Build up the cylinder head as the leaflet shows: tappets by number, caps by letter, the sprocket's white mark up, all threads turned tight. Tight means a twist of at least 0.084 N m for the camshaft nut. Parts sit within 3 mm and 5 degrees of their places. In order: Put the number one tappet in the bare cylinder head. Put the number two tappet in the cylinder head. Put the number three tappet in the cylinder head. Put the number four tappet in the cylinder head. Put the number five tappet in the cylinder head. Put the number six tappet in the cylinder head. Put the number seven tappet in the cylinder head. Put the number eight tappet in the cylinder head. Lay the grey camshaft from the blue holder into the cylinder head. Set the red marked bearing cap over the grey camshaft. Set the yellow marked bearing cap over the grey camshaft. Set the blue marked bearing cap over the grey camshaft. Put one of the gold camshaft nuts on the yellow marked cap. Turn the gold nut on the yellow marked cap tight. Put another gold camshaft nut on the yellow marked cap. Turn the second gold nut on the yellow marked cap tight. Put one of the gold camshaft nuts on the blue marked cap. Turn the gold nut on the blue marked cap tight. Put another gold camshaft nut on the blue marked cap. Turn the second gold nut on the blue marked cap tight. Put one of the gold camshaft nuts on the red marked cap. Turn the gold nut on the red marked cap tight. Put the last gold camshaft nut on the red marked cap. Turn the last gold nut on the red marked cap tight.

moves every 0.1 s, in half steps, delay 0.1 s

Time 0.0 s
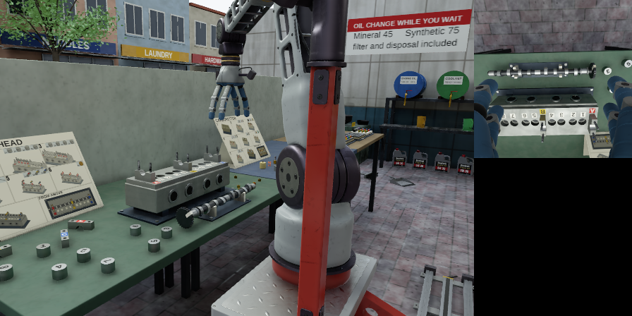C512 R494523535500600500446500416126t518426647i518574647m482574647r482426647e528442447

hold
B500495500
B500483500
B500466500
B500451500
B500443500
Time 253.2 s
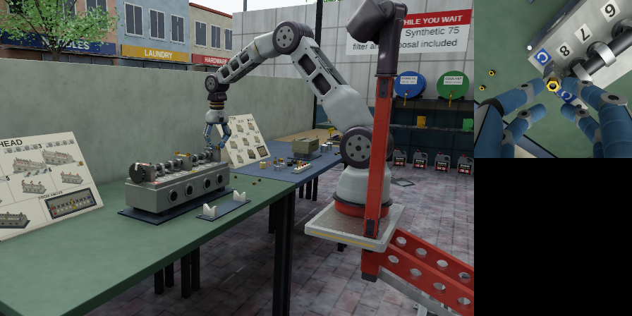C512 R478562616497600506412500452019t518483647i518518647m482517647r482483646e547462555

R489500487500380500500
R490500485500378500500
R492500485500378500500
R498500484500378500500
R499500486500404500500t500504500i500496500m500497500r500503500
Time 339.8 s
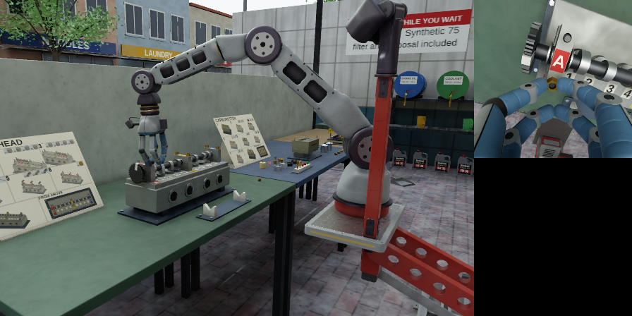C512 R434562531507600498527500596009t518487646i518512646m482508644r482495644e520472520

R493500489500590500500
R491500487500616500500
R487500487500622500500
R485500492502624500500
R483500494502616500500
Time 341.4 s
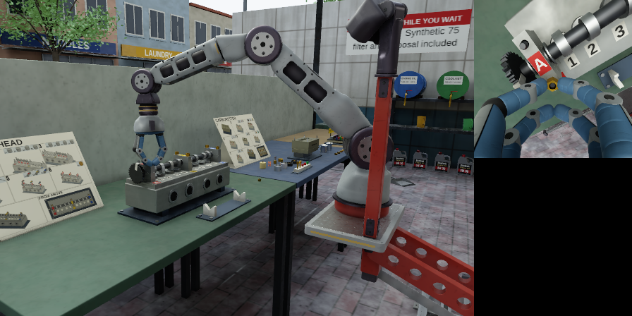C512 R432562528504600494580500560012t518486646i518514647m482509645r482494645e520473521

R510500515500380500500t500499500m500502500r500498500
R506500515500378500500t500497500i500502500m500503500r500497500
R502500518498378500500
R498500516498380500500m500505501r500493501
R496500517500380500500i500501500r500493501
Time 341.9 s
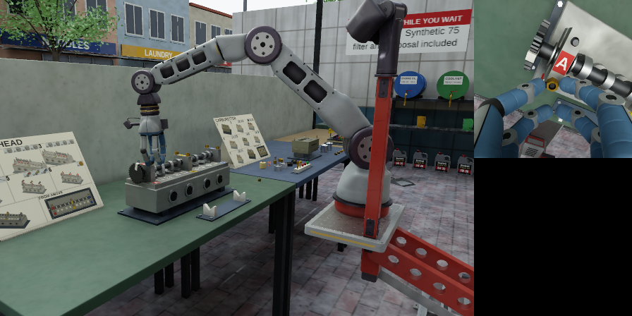C512 R434562532507600500488500599018t518483646i518516647m482511645r482491644e520473521

R491500513500380500500
R487500509500378500500t500501500i500498499
R481500506498378502500
R477500496496378502500i500497498
R474498487496376502500m500501500
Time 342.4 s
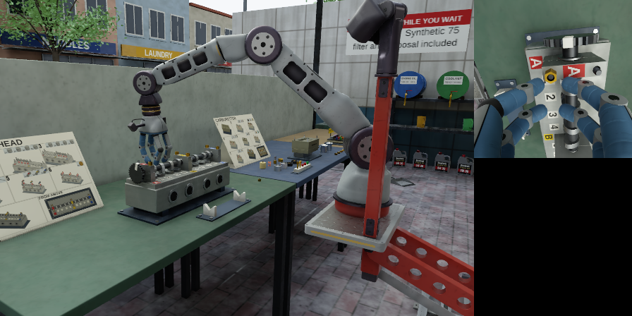C512 R433562539504600507409500542019t518483646i518518647m482515646r482485645e520472522

R474500479498382500500t500501500i500498500m500501501r500499501
R488500499500424500500t500505500i500497501m500497501r500503501
R494500503500468500500m500497501r500503501
R500500502t500499500i500496500m500496500r500504500
R500500500t500498500i500495500m500495500r500505500
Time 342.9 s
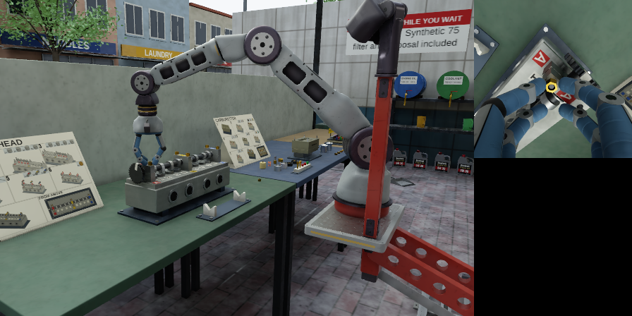C512 R428562536499600507403500477012t518486647i518514647m482513647r482486647e520473520

Ri500495500m500495500r500505500
Ri500501500m500495500r500505500
Ri500501500m500495500r500505500
Ri500501499m500495500r500505500
Rt500510496i500485494m500489494r500511494
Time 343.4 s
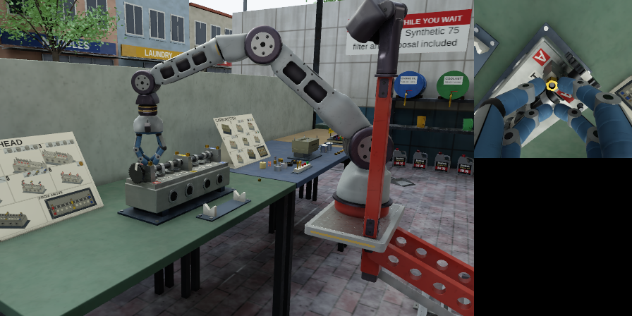C512 R428562536499600507403500478014t518484647i518513647m482507647r482492647e520472520

Rt500519492i500472487m500477486r500523486
Rt500524487i500464478m500468477r500532477
R502500500500506500500t500522488i500465479m500469479r500530479
R506500501500538500500t500522488r500530480
R512500501500574500500i500465479
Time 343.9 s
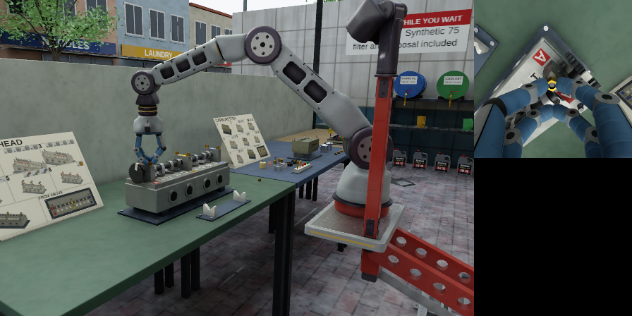C512 R429562536499600507402500481007t518488645i518511646m482505645r482495645e520472520

R514500499500594500500
R514500497500598500500
R513500495500600500500
R511500493500594500500
R508500495500562500500
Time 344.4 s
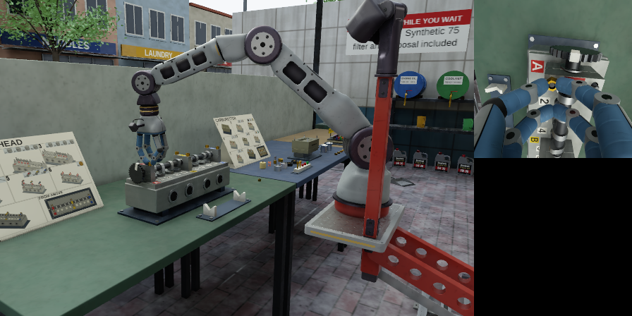C512 R432562535504600506419500558007t518488645i518511646m482505645r482495645e520472520

hold
hold
hold
R503500494500540500500
R507500489500580500500
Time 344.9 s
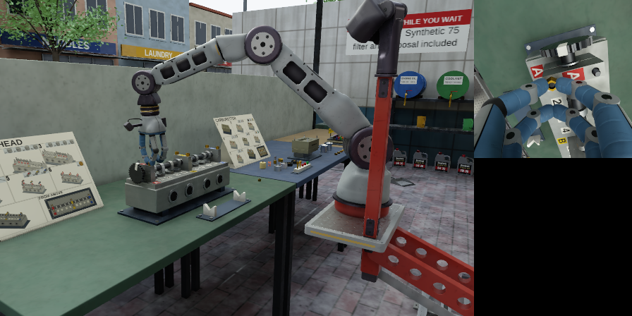C512 R433562535505600505432500573007t518488645i518510646m482505645r482495645e520472520

R508500485500600500500
R504500485500602500500
R502500484500602500500
R500500484500600498500
R499500486500584498500
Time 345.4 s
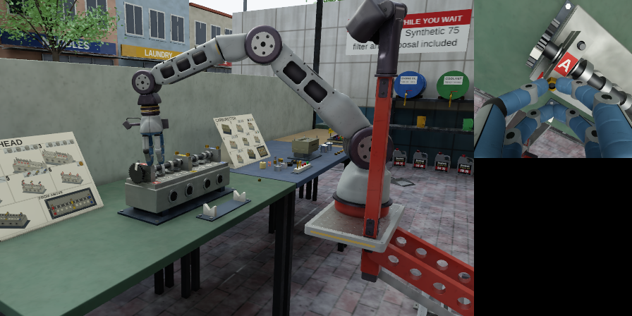C512 R434562531507600499510500599007t518488645i518511646m482505645r482495645e520472520

R497500490500562500500
R499500494500534500500
hold
hold
hold
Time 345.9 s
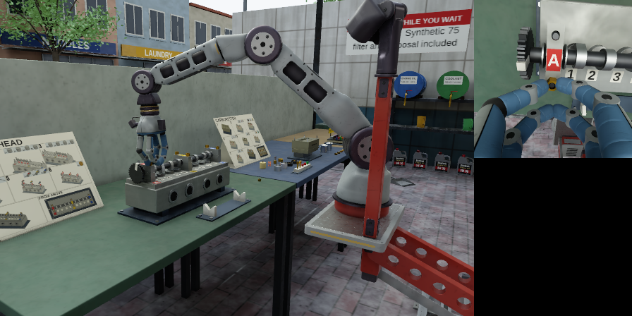C512 R433562530506600497546500589007t517488645i518511646m482505645r482495645e520472520

R500500498t501511495i500481491m500483491r500516491
Rt499500500i500499500m500499500r500501500
Rt500499500i500501500m500501500r500499500
hold
R500500498500500500500t501499499i500500499m500500499r500500499
R500500500m500500499r500500499
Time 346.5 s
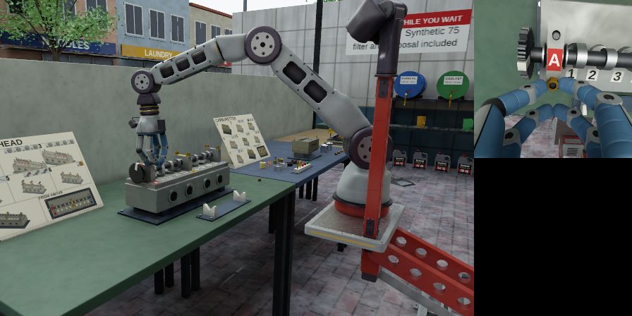C512 R433562529506600497546500589013t517486645i518515647m482507646r482493645e520472520

Rt500495500i500503499m500504500r500496500
Rt500495501i500505500m500509501r500491501
Rt501496501i500505500m500510501r500491501
Ri500503500m500508501r500493501
R502488504t501500501r500496501
R507468507i500499500
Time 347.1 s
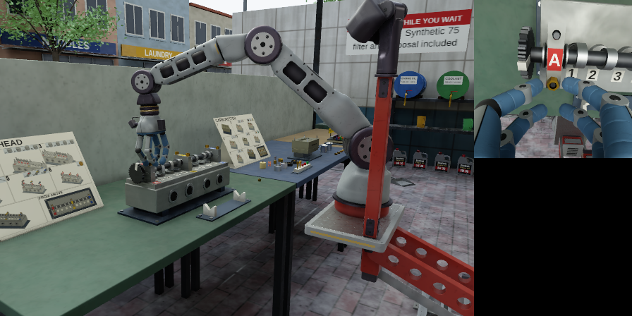C512 R433562529506600497546500589022t518481646i518519646m482517646r482483646e520472520

R521456524500496500500
R539462548500494500500m500501500r500499500
R560476576500490500500
R577492594500488500500
R586504603500486500500
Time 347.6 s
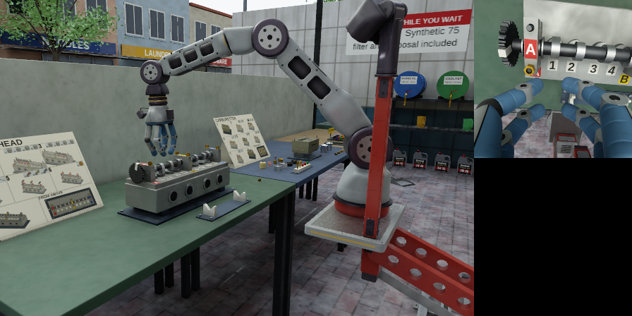C512 R443554541506600497542500591021t518481647i518518646m482518647r482482647e529464526

R590512605500486500500
R588516605500486500500
R588518605500486500500
R588516605500486498500
R588516605500486498500
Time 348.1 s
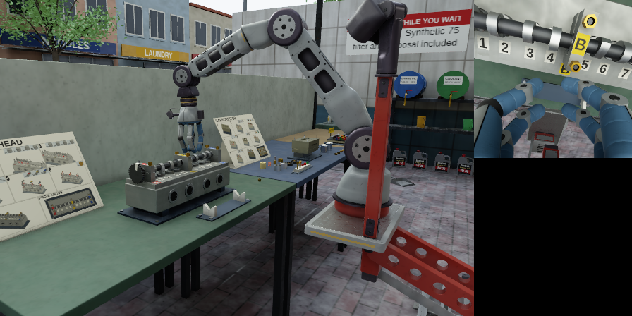C512 R465558567506600498530501595021t518481647i518518646m482519647r482482647e542457536

R586516605502486500500
R586518605502486500500
R588516605500486500500
R586516605500486500500
R586516605500486500500
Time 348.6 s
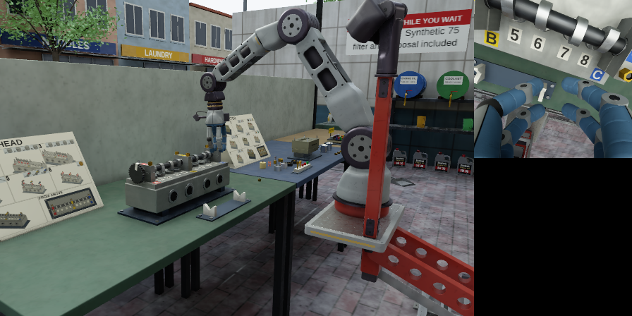C512 R486562594506600498518501598021t518481647i518518646m482519647r482482647e551455547

R586518605502486498500
R588516605502486498500
R588516605502486500500
R586518605500486500500
R586518605500488500500
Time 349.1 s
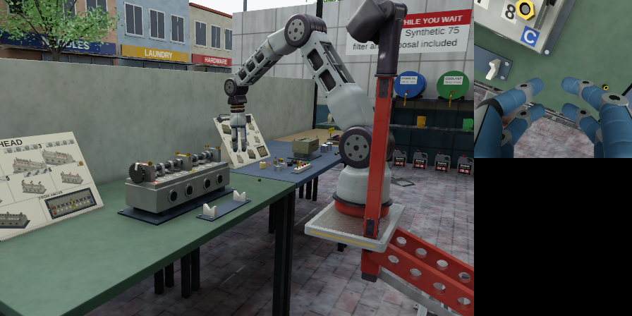C512 R508566621507600499506500600021t518481647i518518646m482519647r482482647e559458559

R584524604500488500500
R583536602502486500500
R574556593502488500500
R565578578502490500500
R544598556500492500500
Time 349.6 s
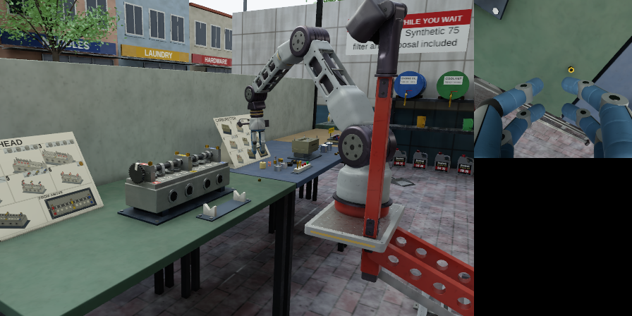C512 R529575646507600500496500600021t518481647i518518646m482519647r482482647e564467575

R527610531
R512604515
R504586504
R500556500502500500500
hold
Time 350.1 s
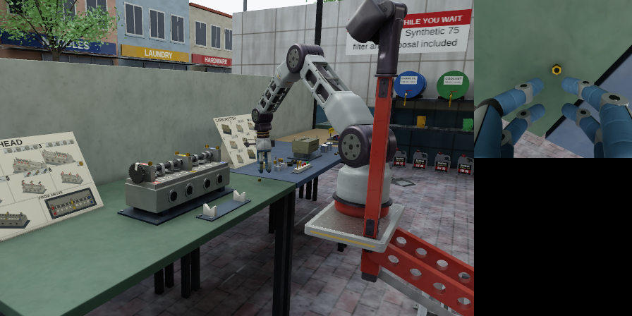C512 R534600652507600500493501600021t518481647i518518646m482519647r482482647e562478586

hold
R500498500
hold
R500502500
R496514504
R493528509t500502500i500499500m500498500r500502500
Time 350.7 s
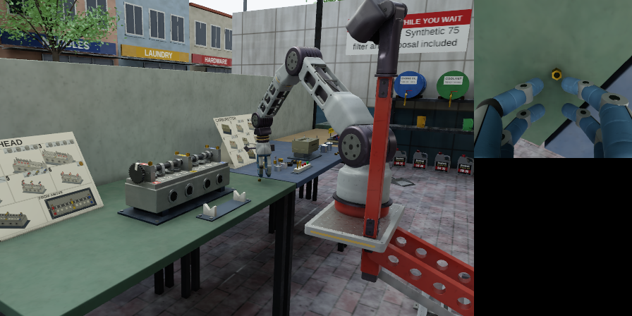C512 R534601652507600500493500600021t518481647i518518646m482519647r482482647e562479586

R493534509t500505500i500495500m500495500r500505500
R498528504t500505500r500505500
Rt500505500i500495500m500495500r500505500
R500506500t500505500i500495500m500495500r500505500
Rt500506498i500492497m500492497r500508497
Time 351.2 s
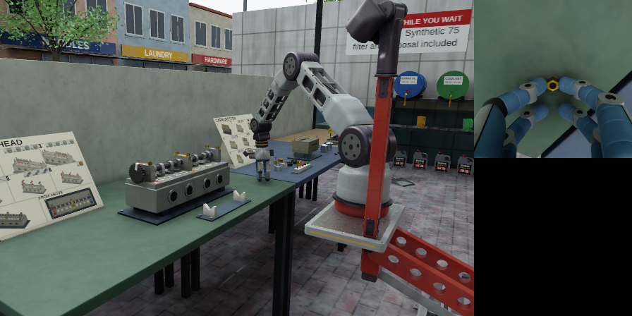C512 R533607653507600500493500600011t518487647i518514647m482513647r482487647e561483589

Rt500511495i500484493m500485493r500515493
Rt500514493i500480490m500483491r500518491
Rt500512494i500482492m500489494r500512494
Rt500513494i500481491m500488494r500512494
R500502500r500512494
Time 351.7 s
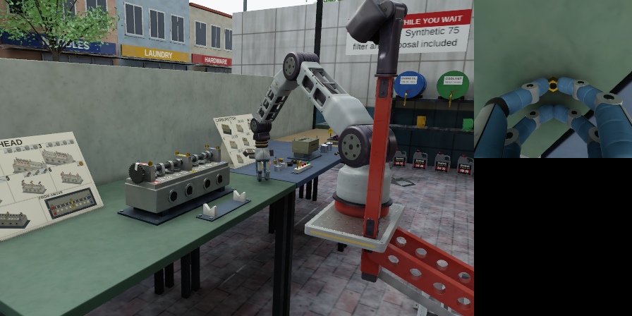C512 R533608653507600500493500600008t518489646i518512646m482506644r482495644e560483589

Ri500480491m500487494r500513494
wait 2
R500478500
R500450500
R500414500
R500394500
R500374500i500481491m500488494r500512494
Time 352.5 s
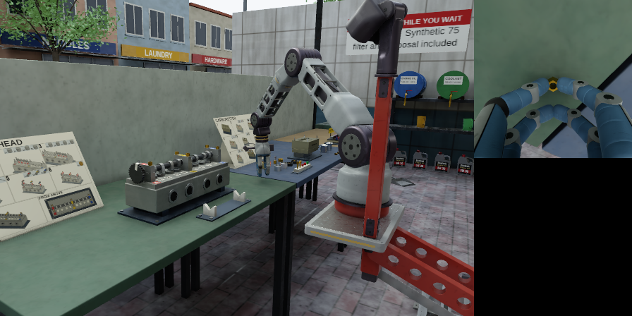C512 R533596653507600501493500600007t518489646i518512646m482506644r482495644e563475583

R498368498
R491370491500492498500
R478380478500482498500
R457402456500464500500
R437424438498448500500
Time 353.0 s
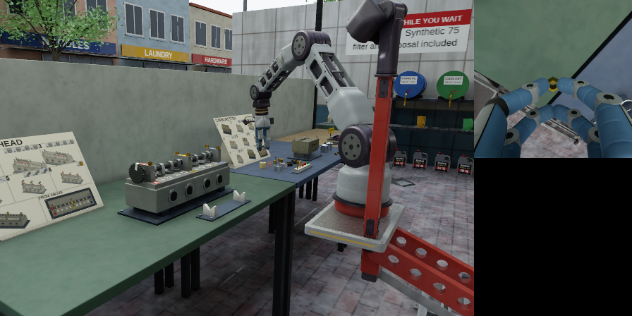C512 R530565650507600502485500599007t518489646i518512646m482506644r482495644e566463571

R419452422498432500500
R408472411498422500500
R403488406500418500500
R403498404500416500500
R403502404500416500500
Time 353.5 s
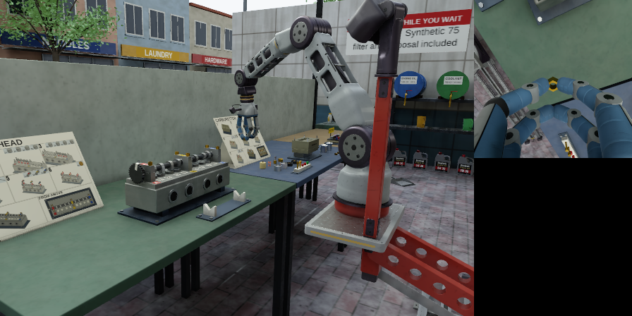C512 R508555630505600505430500571007t518489646i518512646m482506644r482495644e559456557

R403502404498416500500
R403500406498418500500
R403500406498418502500
R403500406498416502500
R403502406498416500500
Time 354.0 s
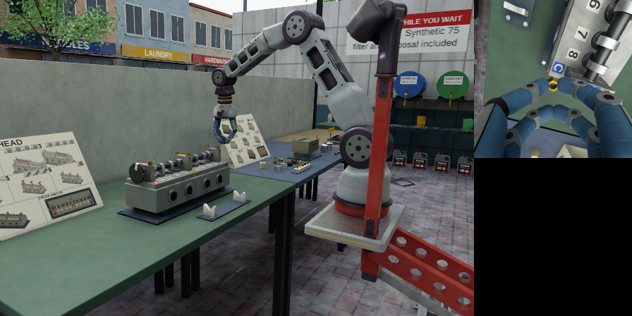C512 R484556605501600507400500506007t518489646i518512646m482506644r482495644e551455546

R403502406500416500500
R403502406500418500500
R403500406498418502500
R401502406498416500500
R403500406498416500500
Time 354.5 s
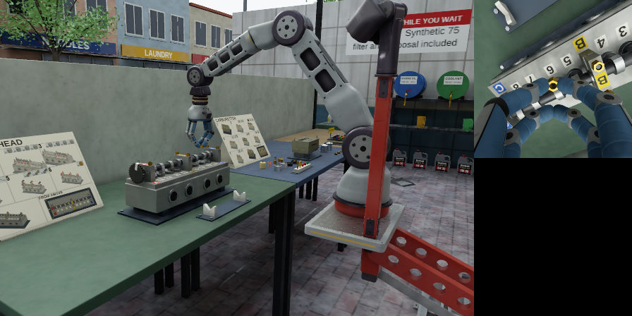C512 R460556582496600506421500439007t518489646i518512646m482506644r482495644e540459538

R401502406498416500500
R401500406498418502500
R401500406498416502500
R401502406500416502500
R404504408500418500500
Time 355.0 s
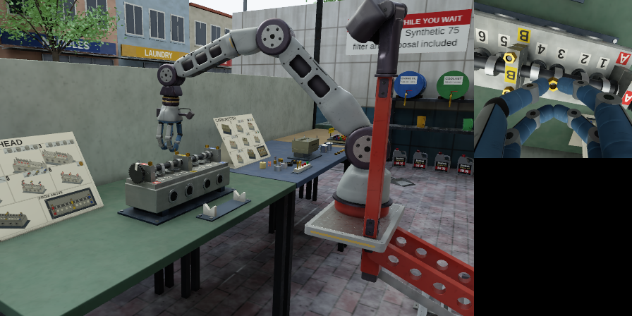C512 R435556558493600501482500402007t518489646i518512646m482506644r482495644e525469530

R410506413500424500500
R422510426498434500500
R442516444498450502500
R462520462498466502500
R482512482
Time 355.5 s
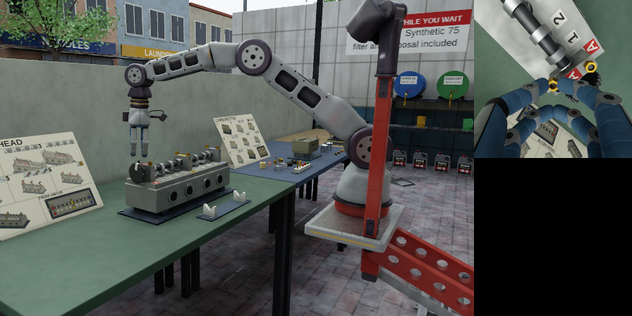C512 R416559539494600497538500407007t518489646i518512646m482506644r482495644e512483525

R493506495500494500500
hold
hold
hold
R498500500
hold
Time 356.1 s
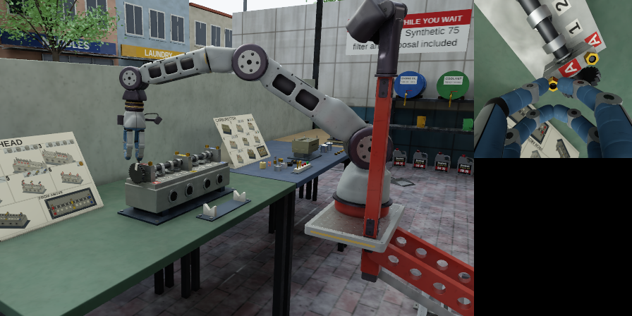C512 R414560537494600497542500409007t518489646i518512646m482506644r482495644e511484525

R498504500
R500506500
R500508500
R500508500502508500500
R499508506502544500500
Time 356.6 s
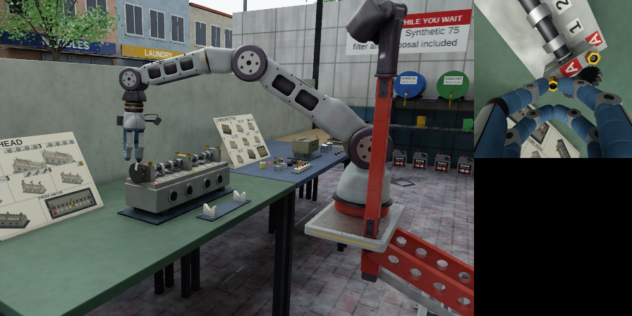C512 R414561537494600497542500409007t518489646i518512646m482506644r482495644e511485524

R497504512502586500500
R498502516500610500500
R502502518500616502500
R506502517500616502500
R508502515502616500500
